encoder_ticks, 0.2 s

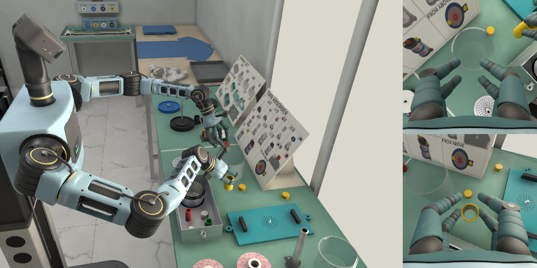R joints 65 23 -79 84 -149 53 -38, 644 -12 114, 70 26 -67, 35 -94 0, 26, tips 18 -21 131, 19 21 131, -19 23 135, -19 -23 135. L joints 75 38 -77 69 -94 61 -107, 657 180 140, 36 -35 -86, -70 -72 0, 32, tips 19 24 131, 19 -24 132, -19 -24 131, -19 24 131. Torso joints 723. Base. Camera 315 -890 885, 20 82 -54, 98 -21 3
2788,2310,1145,3006,356,2651,1612,26,18,-21,131,19,21,131,-19,23,135,-19,-23,135,2906,2482,1176,2834,981,2738,835,32,19,24,131,19,-24,132,-19,-24,131,-19,24,131,723,0,0,2048

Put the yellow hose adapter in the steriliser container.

2789,2316,1146,3017,356,2659,1616,26,18,-21,131,19,21,131,-19,3,129,-19,-3,129,2906,2481,1176,2833,980,2738,835,32,19,24,131,19,-24,132,-19,-24,131,-19,24,131,723,0,0,2048
